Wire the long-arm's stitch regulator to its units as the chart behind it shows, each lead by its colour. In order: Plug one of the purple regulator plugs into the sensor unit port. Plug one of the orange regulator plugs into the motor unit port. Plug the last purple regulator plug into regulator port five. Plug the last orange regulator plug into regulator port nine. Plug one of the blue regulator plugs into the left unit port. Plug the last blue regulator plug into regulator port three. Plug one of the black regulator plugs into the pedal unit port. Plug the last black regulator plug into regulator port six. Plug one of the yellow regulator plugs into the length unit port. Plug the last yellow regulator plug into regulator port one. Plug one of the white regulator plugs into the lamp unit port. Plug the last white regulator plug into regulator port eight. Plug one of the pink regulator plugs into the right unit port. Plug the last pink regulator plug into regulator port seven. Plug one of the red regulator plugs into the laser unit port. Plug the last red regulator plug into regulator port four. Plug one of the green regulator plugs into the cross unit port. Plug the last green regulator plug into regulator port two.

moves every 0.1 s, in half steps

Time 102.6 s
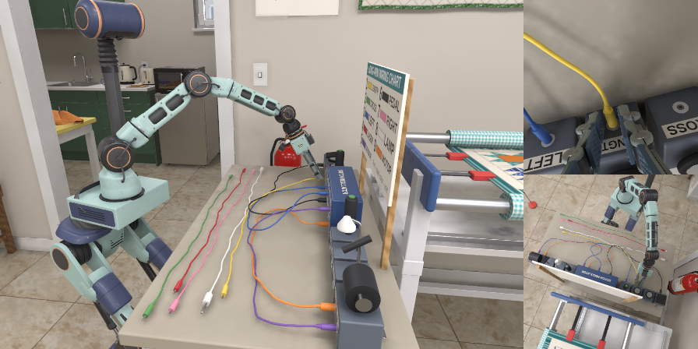C520 R557626582549587493513500599021e443534565

R473448487500508500500
R456430459500516500500
R447432430500526500500
R444442403500530500500
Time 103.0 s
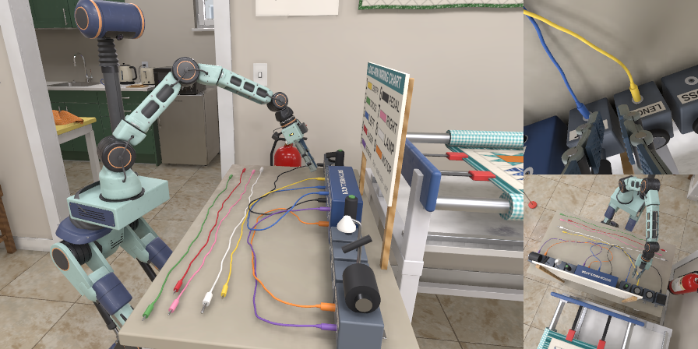C520 R547612571549586487527499596021e434523563

R445458394500532503500
R447476387500532503500
R447484387498530501500
R446488383498530501500
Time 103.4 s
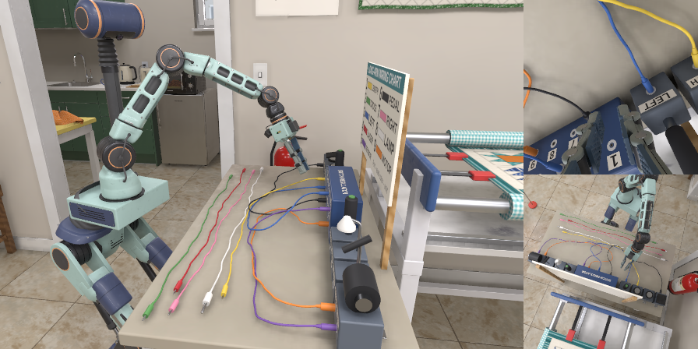C520 R536606547544587476548499588021e424513557

R446492383498532501500
R446496386498532501500
R444496384498530501500e478484484
R446498386498530501500
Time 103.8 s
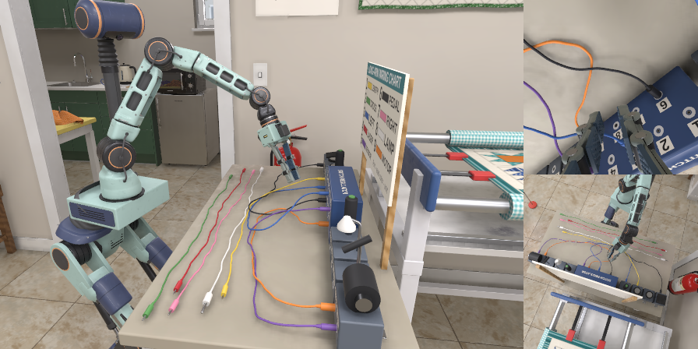C520 R525605525538587468565500576021e418508552

R446500386498532501500
R446500383498532501500
R446502383500530500500
R447502387500530500500
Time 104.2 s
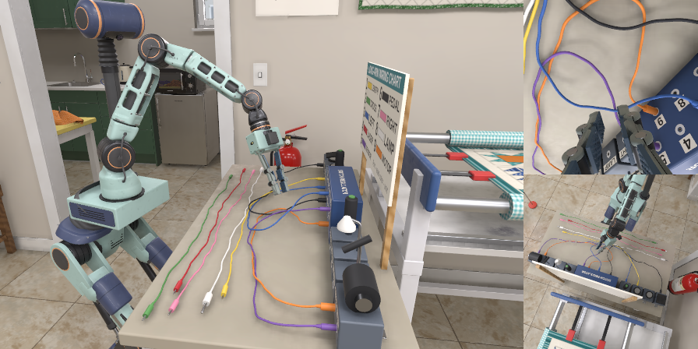C520 R512605496529587459582499557021e416506547

R447502384498530501500
R446506386498530501500
R446508386498532501500
R446510386500532500500
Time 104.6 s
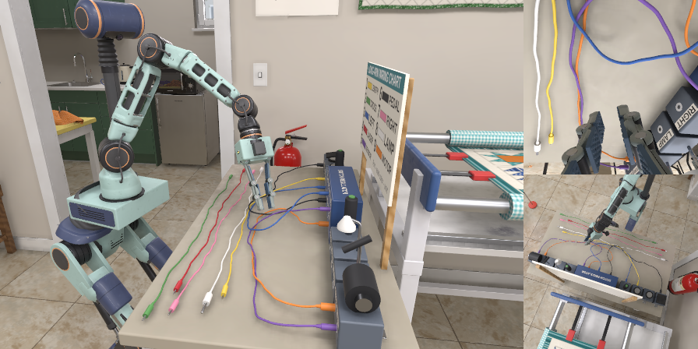C520 R502606474520587454592500539021e418506542

R448510386500530500500
R446514383498530501500
R447518387498530501500
R448524389500530500500
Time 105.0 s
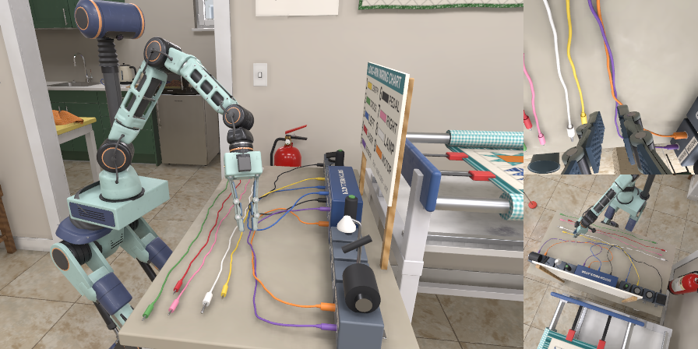C520 R489610446507587451599500514021e425509535

R448530391499528498500
R453532400499526498500
R458532412498524501500
R473530439498516501500
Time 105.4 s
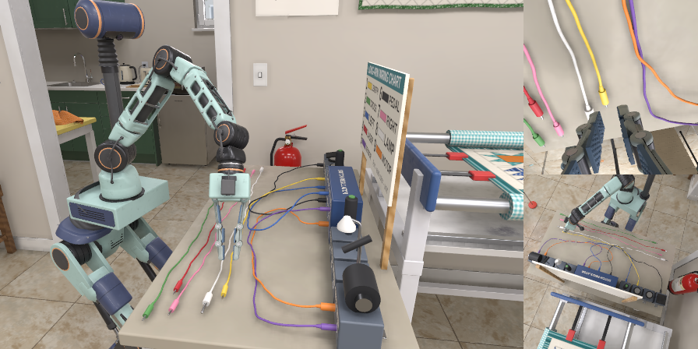C520 R479617426497587451600501495021e433515524

R483526462499510498500
R491514484499506498500
R498504494
hold
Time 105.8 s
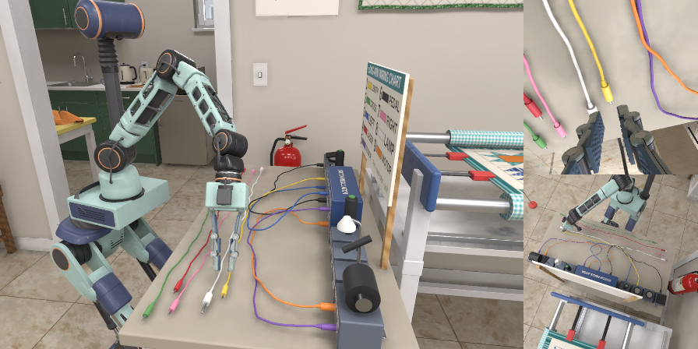C520 R478620422496587450600500491021e437518521

hold
R500512497
R499526493
R499540493500498500500
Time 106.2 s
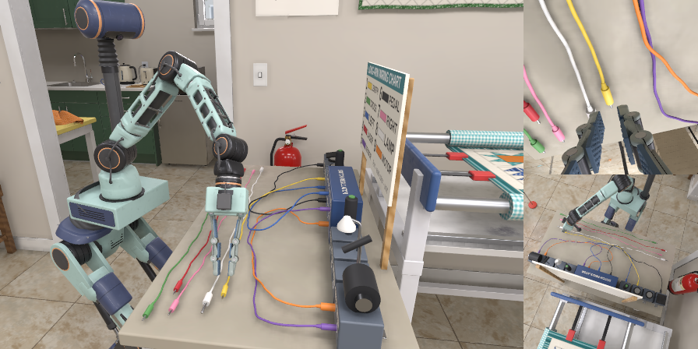C520 R477623421496587450600500492021e438519521

R499546496
R500542500
R500528500
R500516500
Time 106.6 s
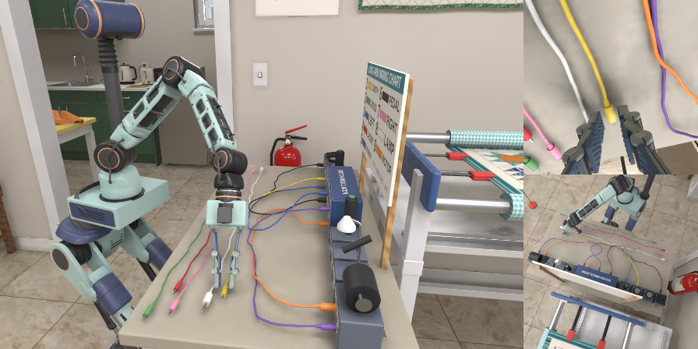C520 R477631421496587450600500492021e441522519

R500512500
hold
R500502500
R500500500500500500479
